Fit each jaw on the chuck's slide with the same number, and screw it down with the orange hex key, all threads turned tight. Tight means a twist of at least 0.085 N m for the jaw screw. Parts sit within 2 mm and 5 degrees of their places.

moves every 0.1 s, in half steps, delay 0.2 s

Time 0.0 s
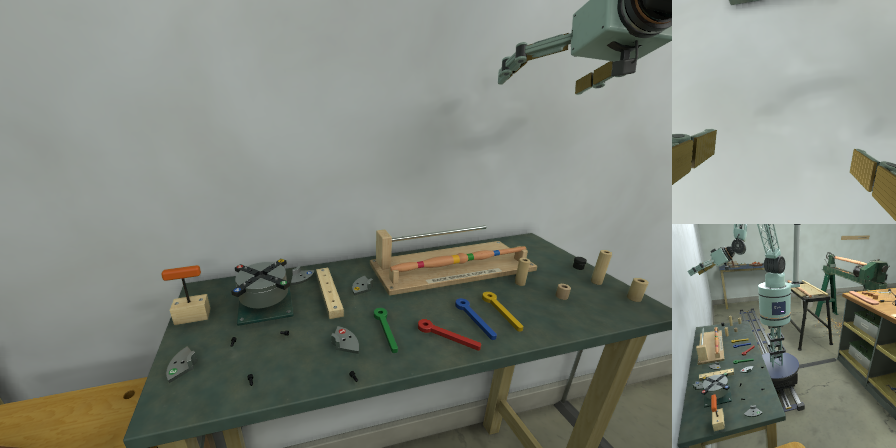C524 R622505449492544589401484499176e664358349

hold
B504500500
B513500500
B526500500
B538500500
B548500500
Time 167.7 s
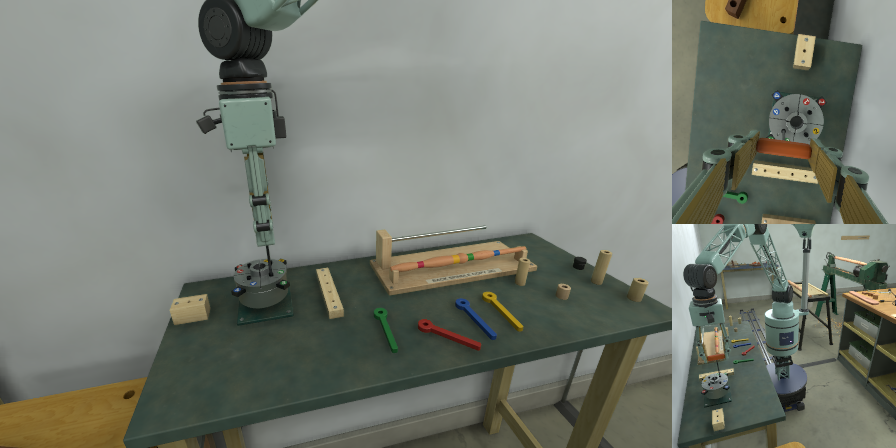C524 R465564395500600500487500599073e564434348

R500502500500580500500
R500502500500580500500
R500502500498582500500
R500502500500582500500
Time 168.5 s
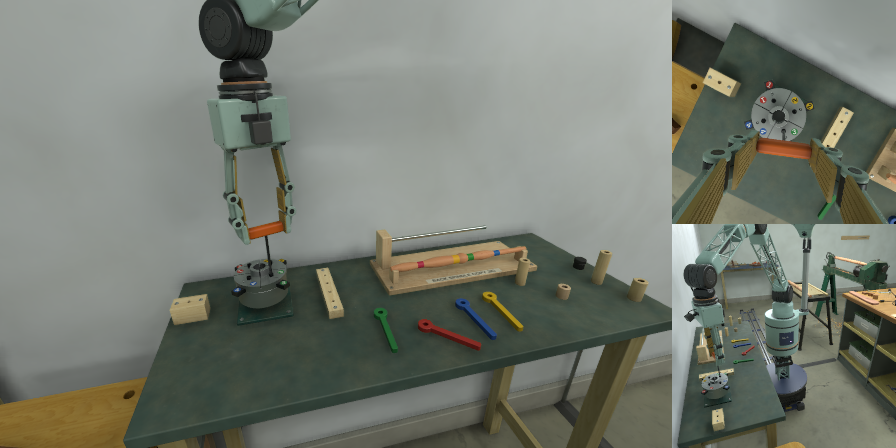C524 R465564395500600500589500545073e564433348

R500502500500582500500
R500502500500580500500
R500502500500580500500
R500502500500582500500
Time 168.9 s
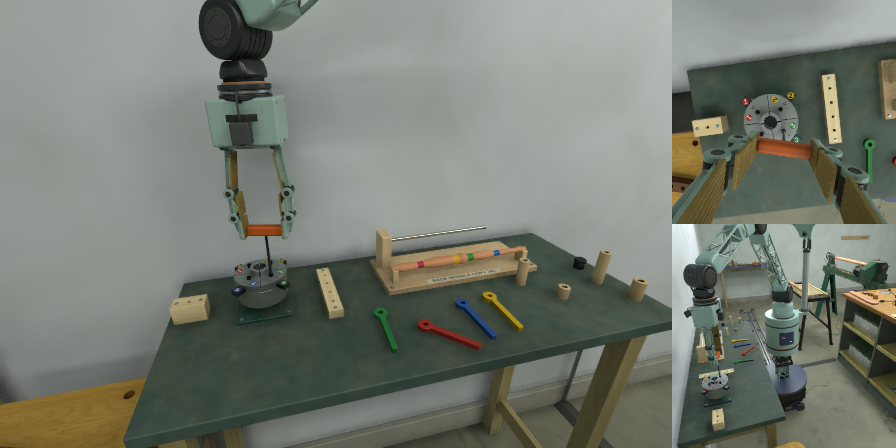C524 R465564395500600500599500485073e564433348

R500502500500582500500
R500502500500582500500
R500502500500584500500
R500502500500584500500
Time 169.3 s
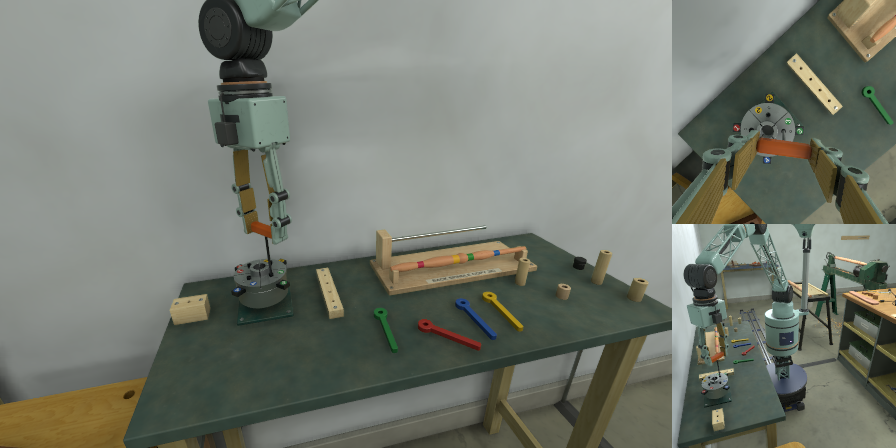C524 R465564395500600500573500432073e564433348

R500502500500586500500
R500502500500586500500
R500502500500584500500
R500502500500574500500
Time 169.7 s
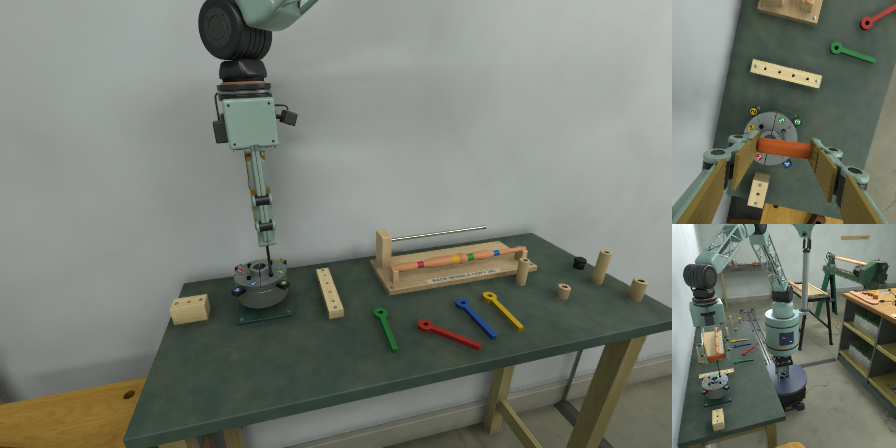C524 R465564395500600500522500402073e563434348

R500502500500558500500
R500502500500536500500
hold
hold
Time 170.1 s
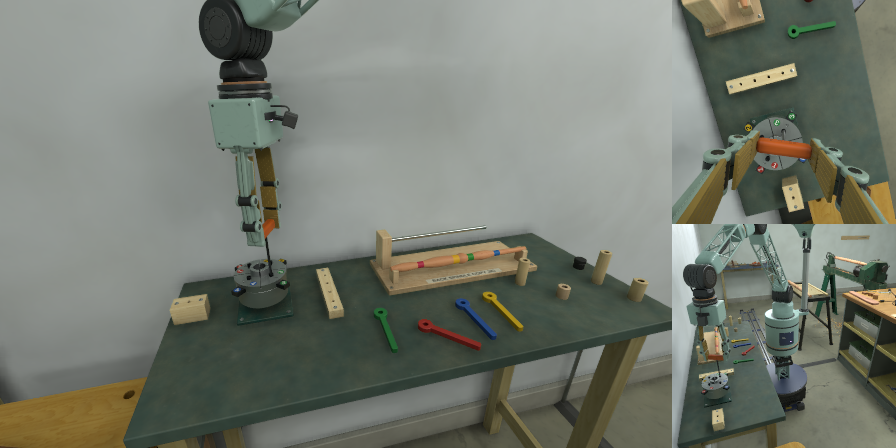C524 R465564395499600500478500402073e564434348

R500494498500500500500
R500484500500492500500
R500472500500484500500
R500464502500476500500
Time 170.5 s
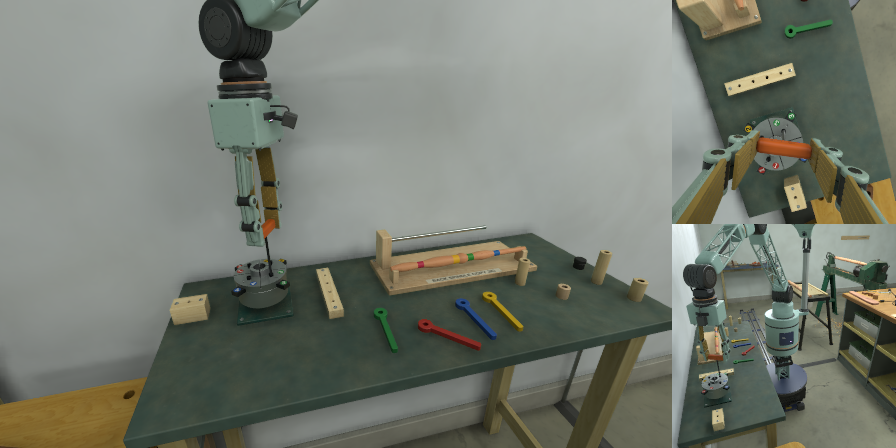C524 R465564395500600500478500402073e564434348

R500476502500454500500
R498484504500434500500
R499486506500422500500
R499490506500420500500
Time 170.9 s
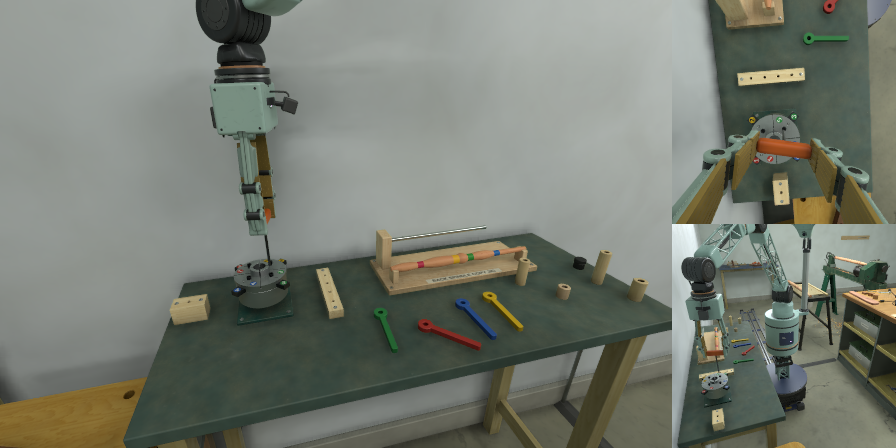C524 R465558395499600500505500400073e565432348

R499494506500420500500
R499496506502422500500
R499496506502422500500
R498496504500420500500
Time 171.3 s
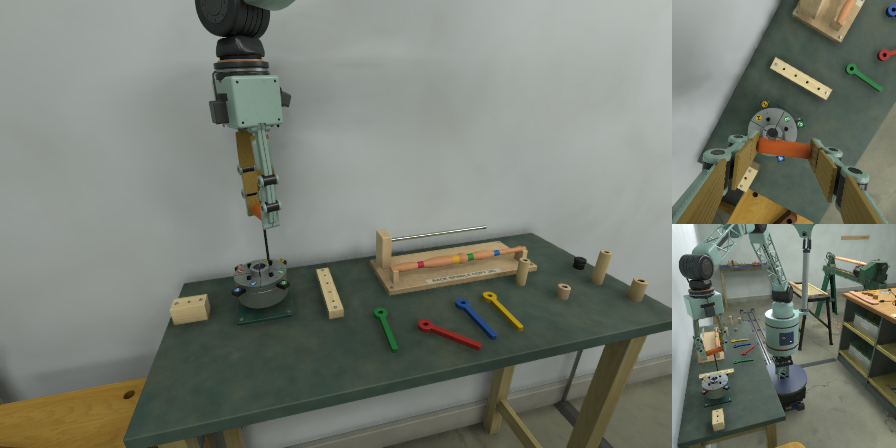C524 R464556396500600500560500420073e565432348

R498498504500420500500
R499498506500420500500
R499498506500420500500
R499498506500420500500
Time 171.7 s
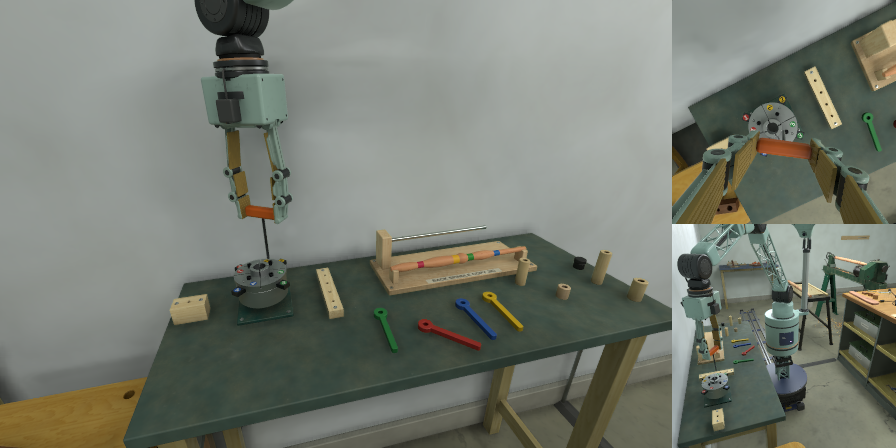C524 R464555397500600500595500468073e565432349

R498500504500420500500
R498498504502420500500
R499500506502420500500
R501500506500420500500
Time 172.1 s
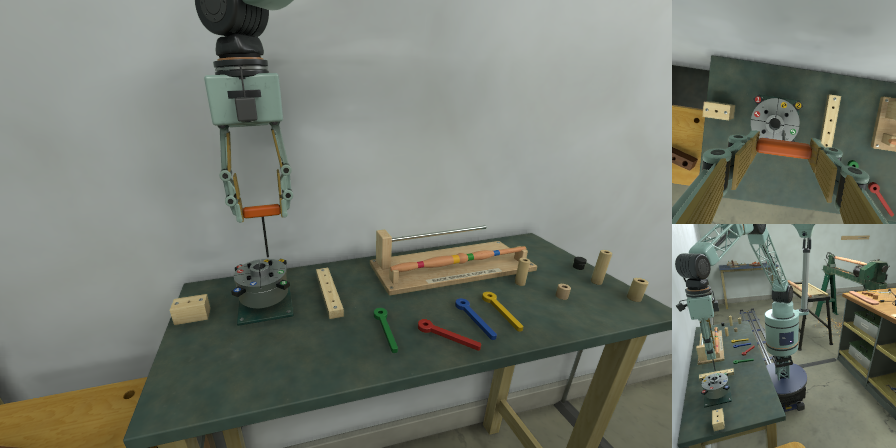C524 R464555399500600500596500528073e565433349

R501500506500420500500
R498500504500422500500
R498500504500420500500
R499502506500420500500
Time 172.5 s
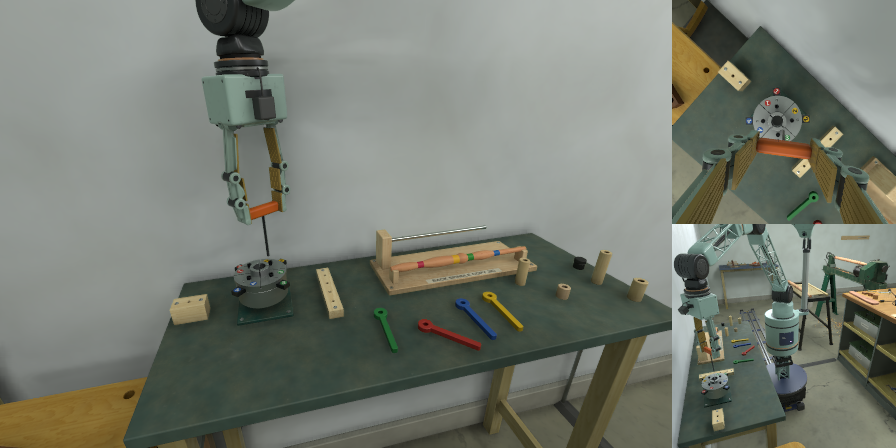C524 R464555400500600500563500578073e564434350

R499502506500420500500
R498502504500420500500
R498502504502420500500
R499502506502420500500
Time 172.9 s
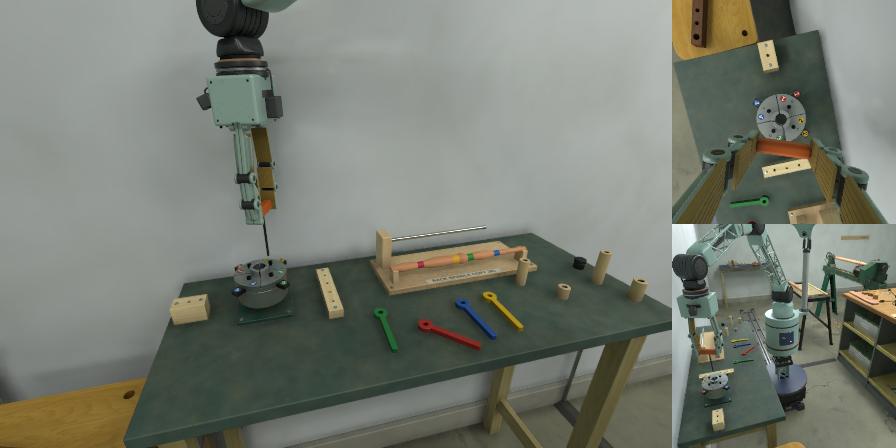C524 R463555401500600500508500600073e564434351

R499502506500420500500
R499502506500420500500
R499502506500420500500
R499504506500420502500
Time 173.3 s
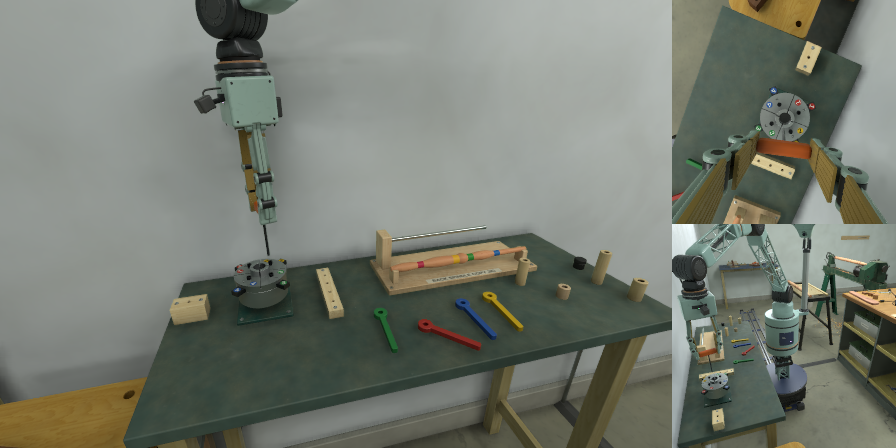C524 R463556402500600500450500586073e563435351

R499504506500420500500
R498502504500422500500
R498504504500420500500
R501504506500420500500
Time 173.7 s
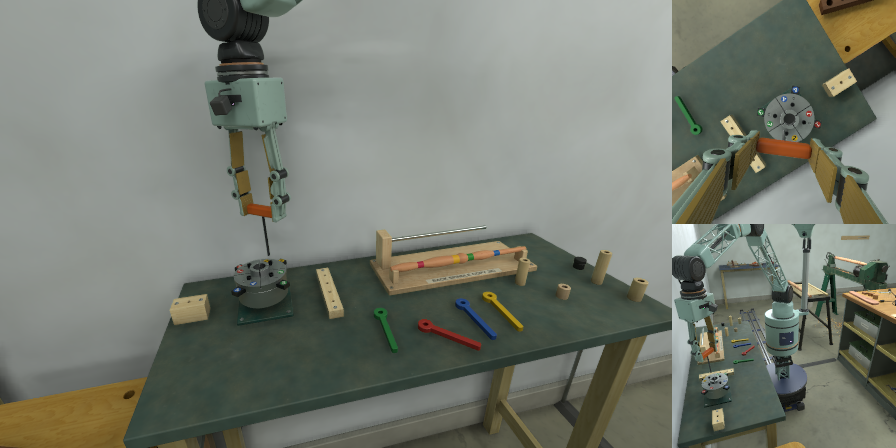C524 R463556404500600500409500542073e563436352

R499504506500420500500
R499504506500420500500
R499506506500420500500
R501504506500422500500
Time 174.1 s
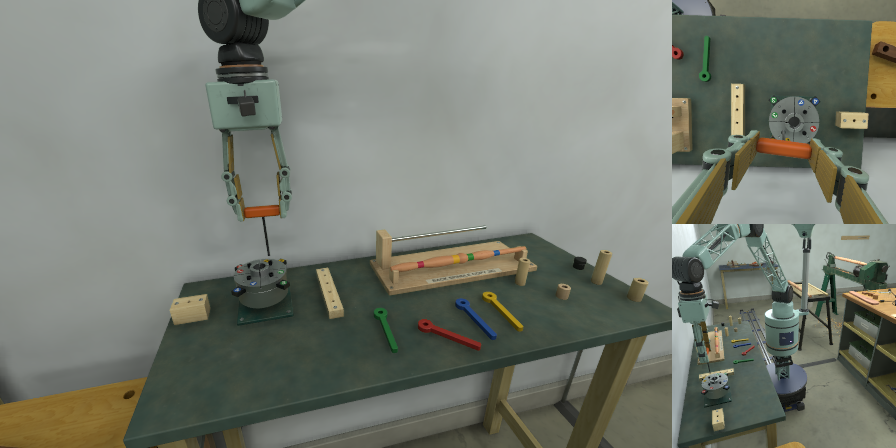C524 R463557405500600500401500483073e562436353

R499506506500422502500
R498508504500434502500
R500512502500456500500
R500510500502478500500
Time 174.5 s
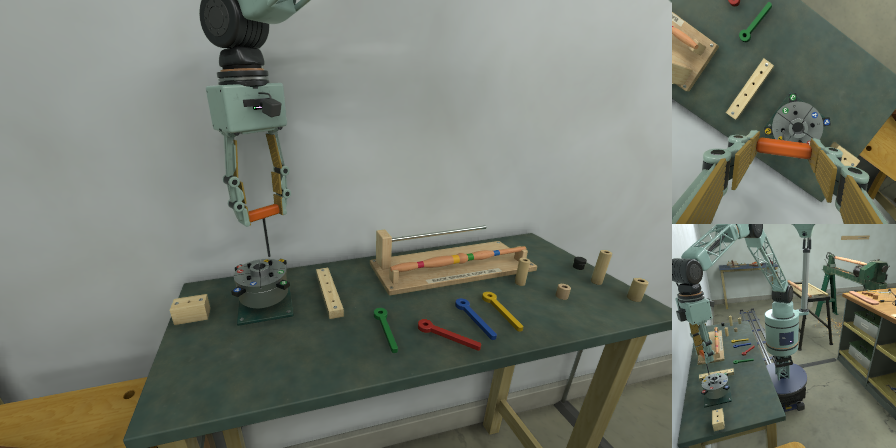C524 R462559406500600500427500431073e562437354

R500506500502492500500
R500500500500498500500
hold
hold
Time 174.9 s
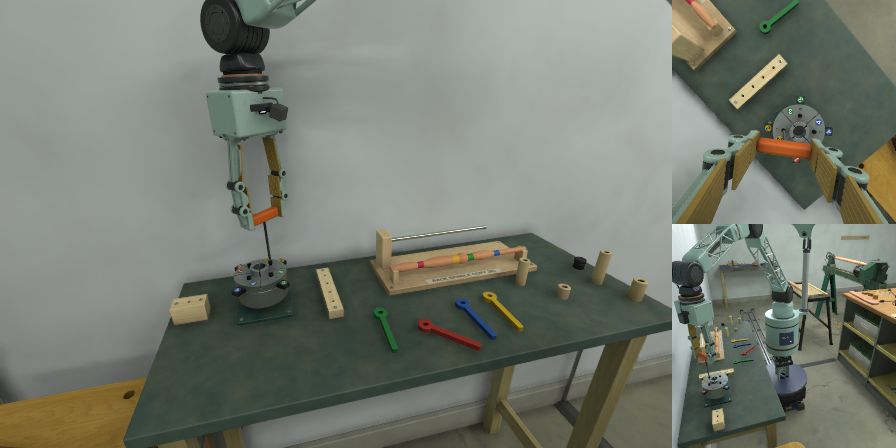C524 R462561406500600500438500421073e561438354

R500504500
R500510500
R500512500
R500508500500502500500
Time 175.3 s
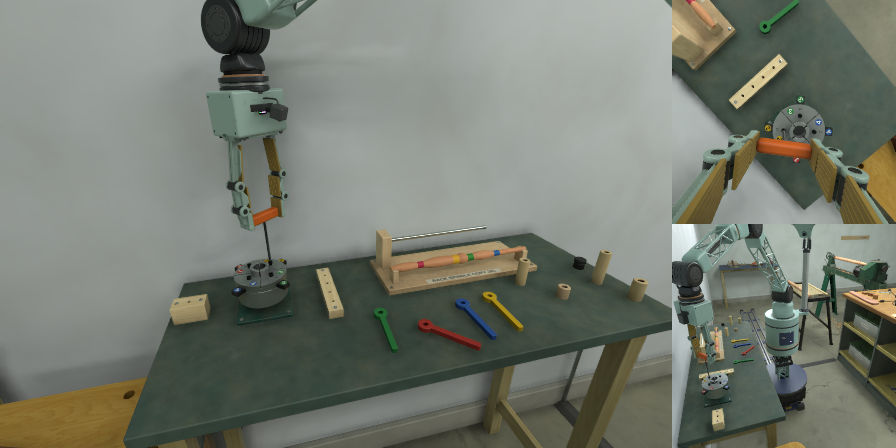C524 R462561406500600500438500421073e561438354

R500504500500518500500
R500504500500536500500
R500502500500544500500
R500502500500546500500
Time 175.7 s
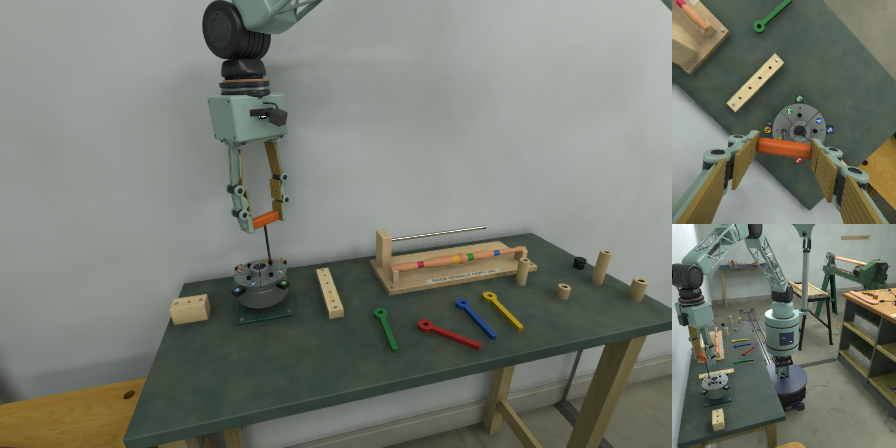C524 R462563406500600500431500427073e561438355

R500502500500546500500
R500502500500546500500
R500502502500546500500
R500502502500546500500
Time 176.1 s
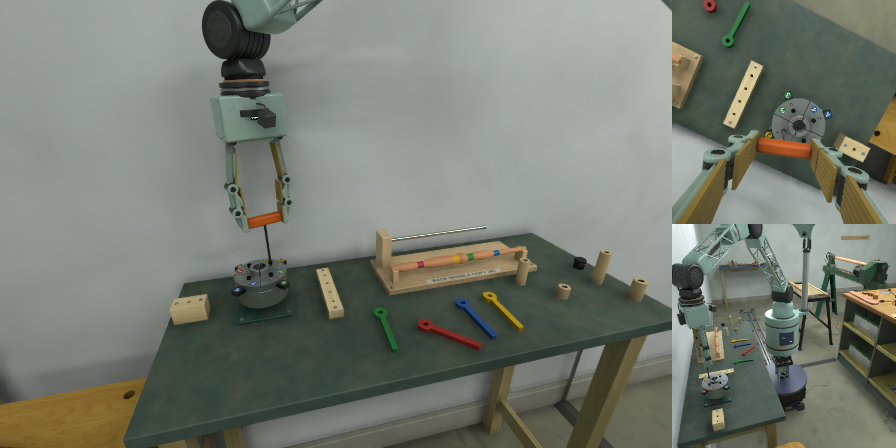C524 R462563406500600500411500455073e561438354

R500502500500546500500
R500502500500546500500
R500502500500546500500
R500502500500548500500
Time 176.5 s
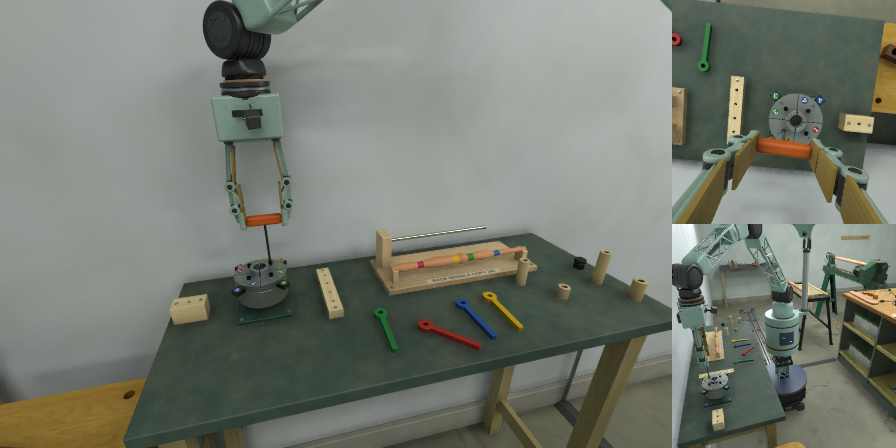C524 R462563406500600500401500488073e561438355

R500502500500560500500
R500502500500572500500
R500502502500580500500
R500502502500580500500
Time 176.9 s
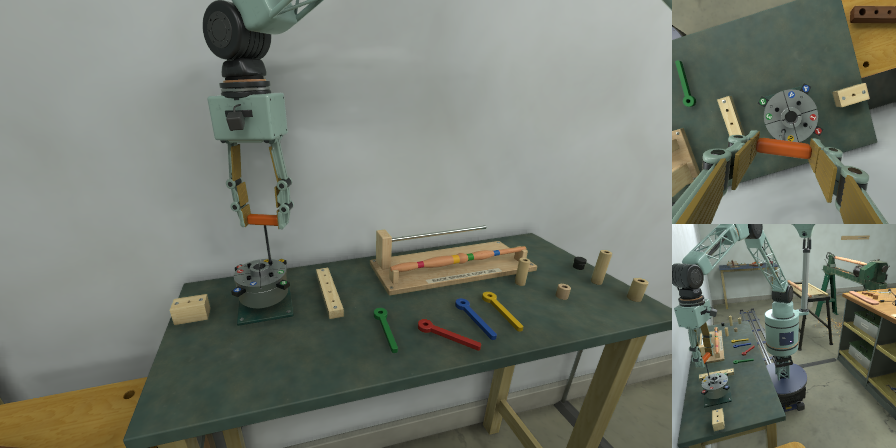C524 R463563406500600500405500530073e561438354

R500502502500580500500
R500502500500580500500
R500502500500580500500
R500502500500580500500
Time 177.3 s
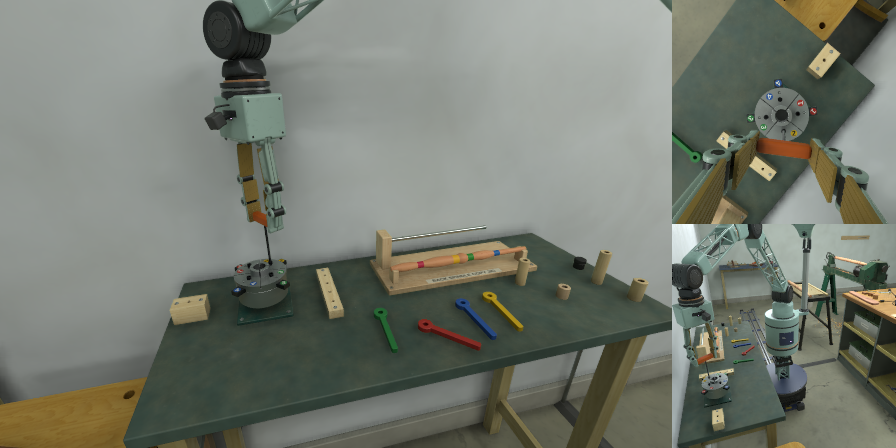C524 R463563407500600500439500579073e561438355

R500502500500580500500
R500502500500580500500
R500502500500580500500
R500502500500580500500
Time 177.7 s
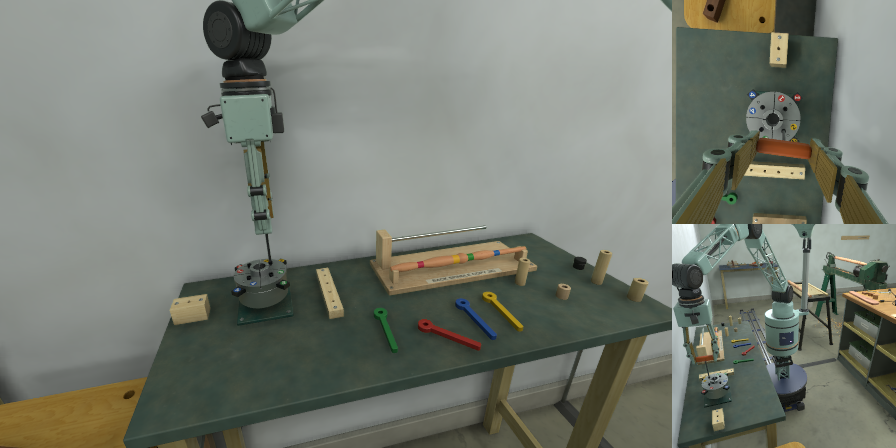C524 R463563406500600500495500600073e561438355

R500502500500580500500
R500502500500580500500
R500502500500580500500
R500502500500580500500
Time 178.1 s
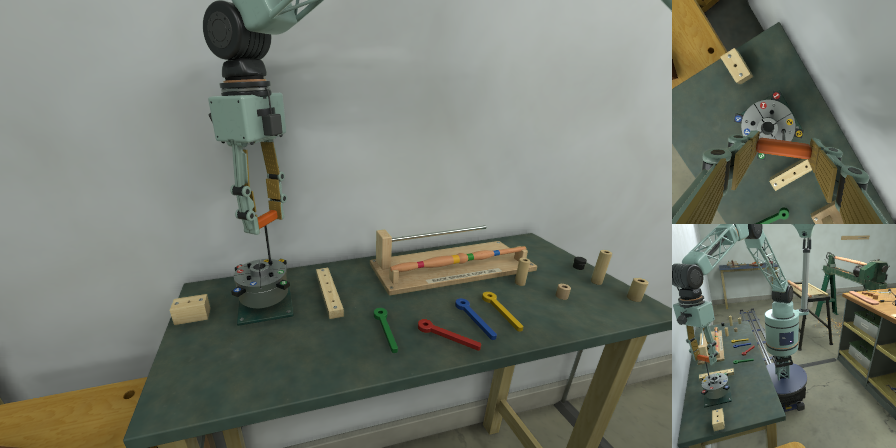C524 R463563406500600500553500585073e561438355

R500502500500580500500
R500502500500582500500
R500502498500580500500
R500502498500580500500
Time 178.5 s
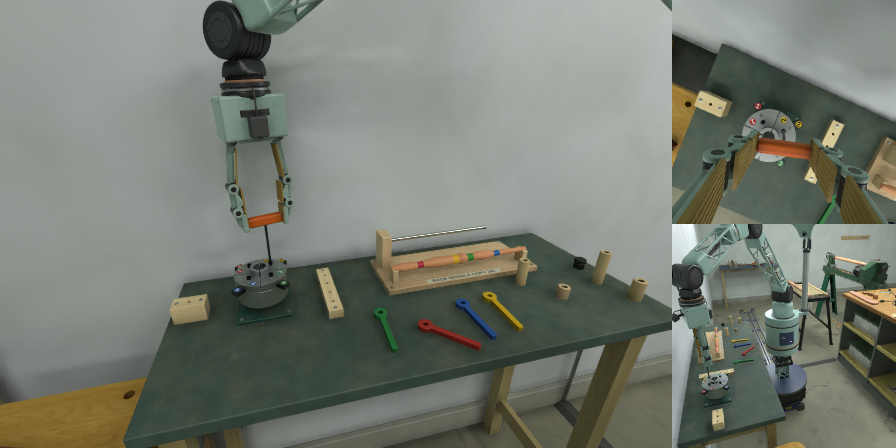C524 R463563406500600500592500540073e561438355

R500502500500580500500
R500502500500580500500
R500502500500580500500
R500502500500580500500
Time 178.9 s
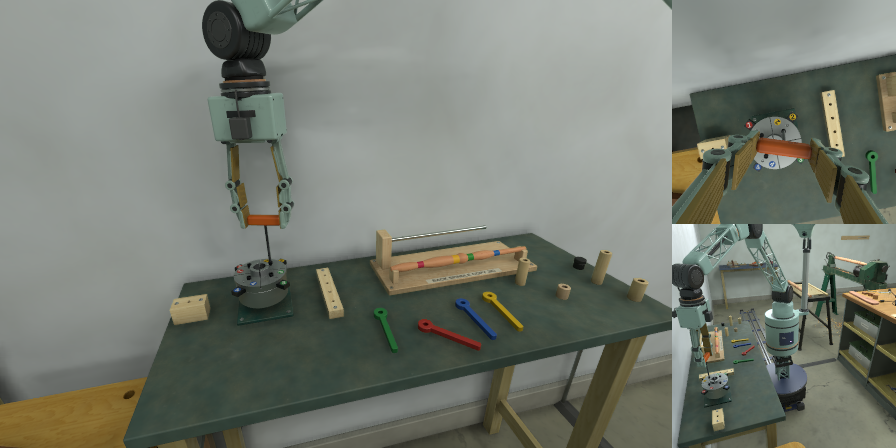C524 R463563406500600500598500480073e561438354

R500502500500580500500
R500502500500582500500
R498502500500582500500
R498502500500580500500
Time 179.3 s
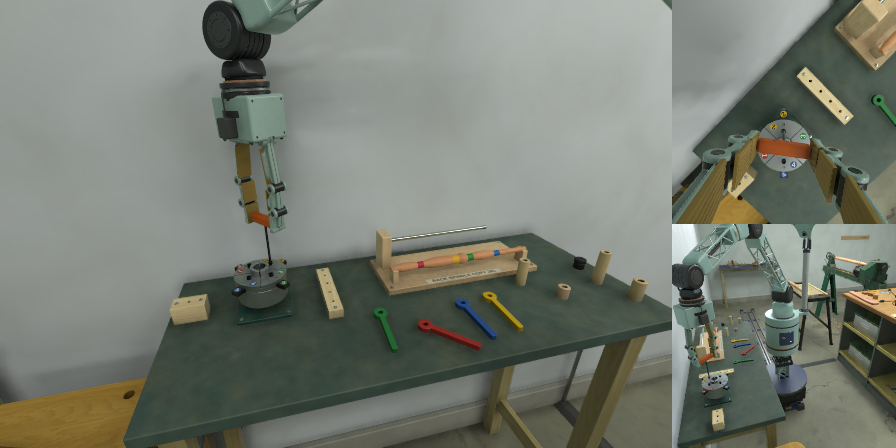C524 R463563406500600500569500428073e561438354

R498502500500580500500
R500502500500580500500
R500502500500576500500
R500502500500568500500
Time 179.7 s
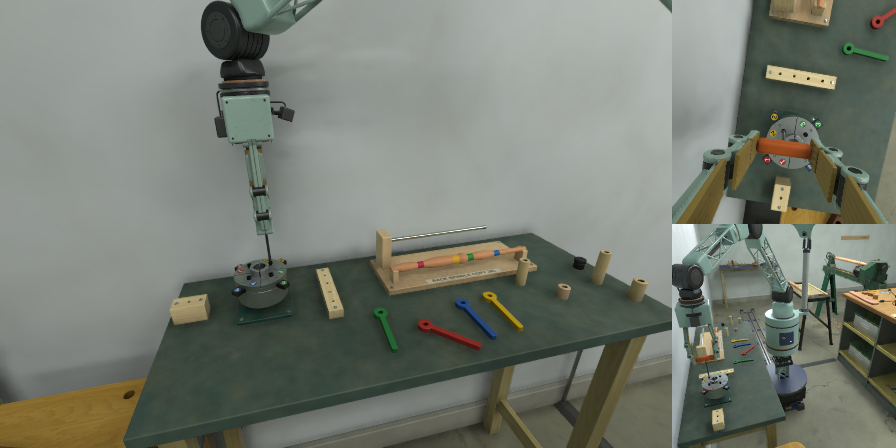C524 R462563406500600500515500401073e561439354

R500502500500552500500
R500502500500528500500
hold
hold
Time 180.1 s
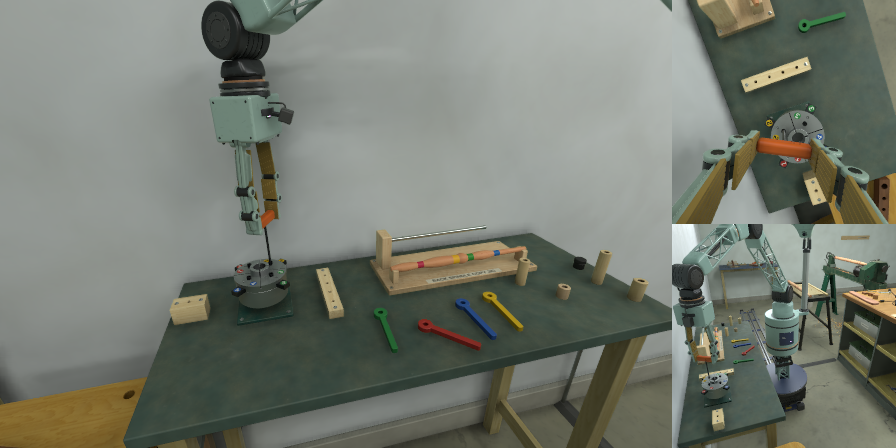C524 R462563406500600500471500404073e561438354

R500494500500488500500
R500486500500472500500
R500486500500448500500
R500496500500428500500
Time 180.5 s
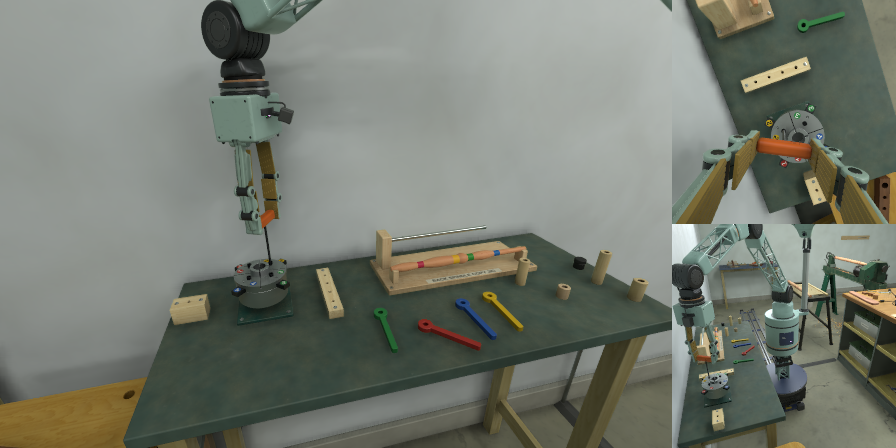C524 R462562406500600500475500403073e561438354

R500502500500420500500
R500502500500420500500
R500500500500420500500
R502500500500418500500
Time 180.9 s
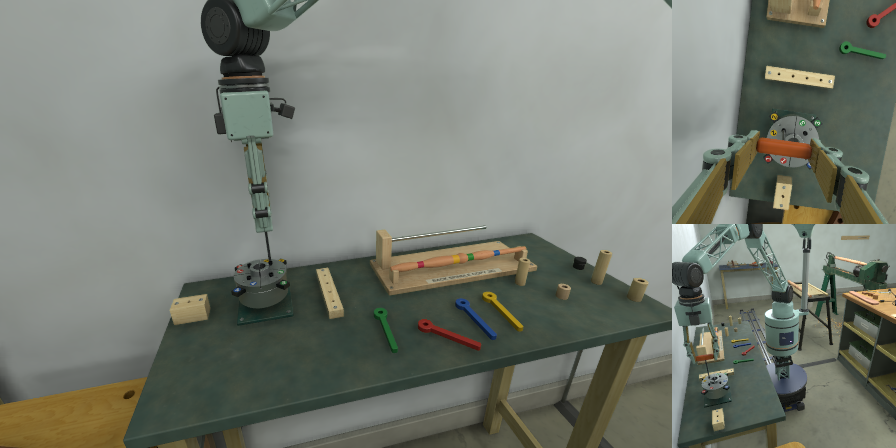C524 R462561406500600500527500404073e561438354

R502498500500418500500
R500498500500418500500
R500500500500418500500
R500500500500418500500
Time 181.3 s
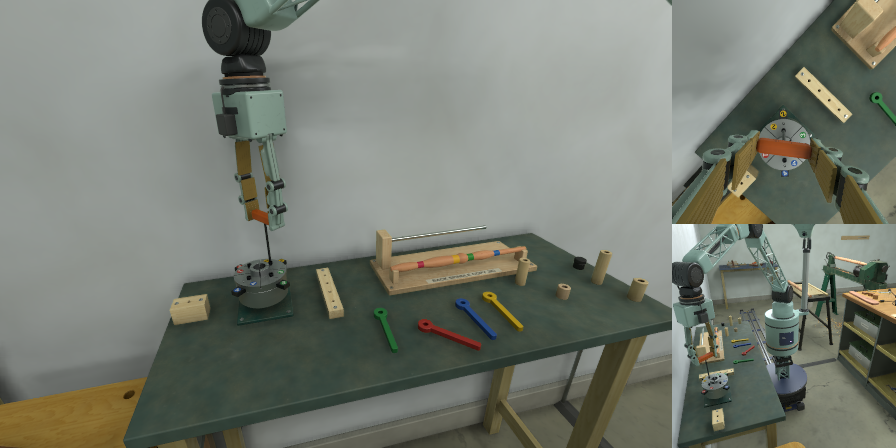C524 R463561406500600500578500437073e562438354

R500498502500418500500
R500498502500418500500
R502500500500418500500
R500500500500420500500
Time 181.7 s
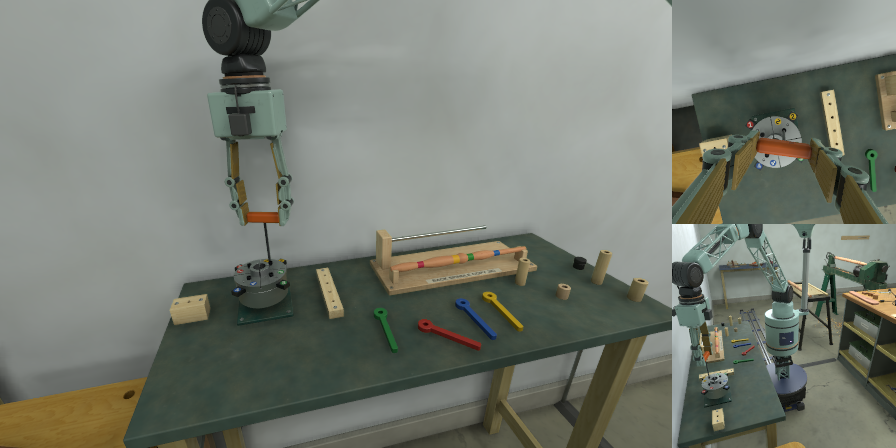C524 R463561406500600500600500495073e562438354

R500500500500418500500
R500500502500418500500
R500500502500418500500
R500500500500418500500
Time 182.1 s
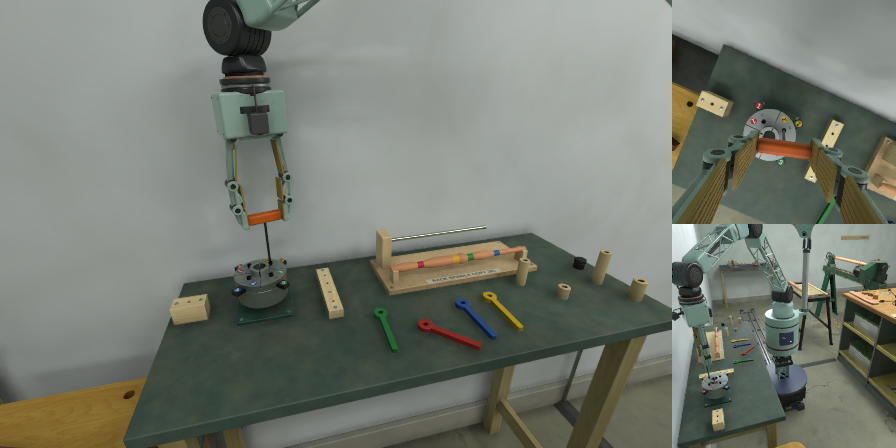C524 R463561406500600500584500554073e562438354

R500500500502418500500
R500500500502418500500
R500498500500418500500
R498500500500418500500
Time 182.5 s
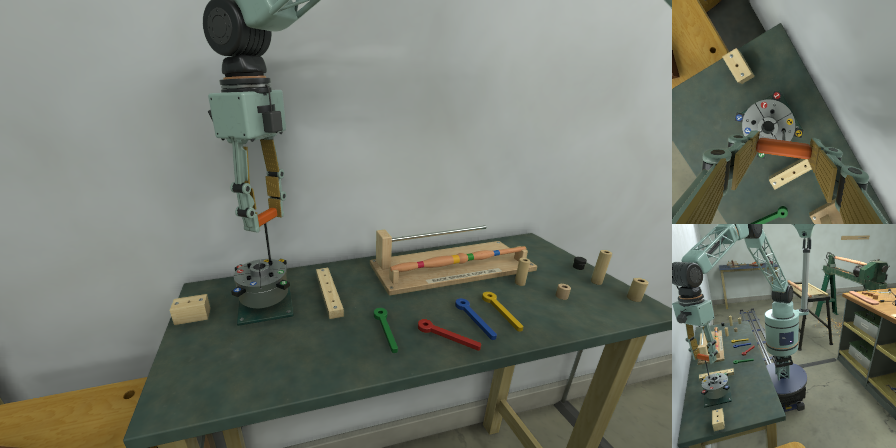C524 R463561406500600500538500593073e562438354

R498500500500418500500
R500500500500418500500
R500500502500418500500
R500498500500418500500
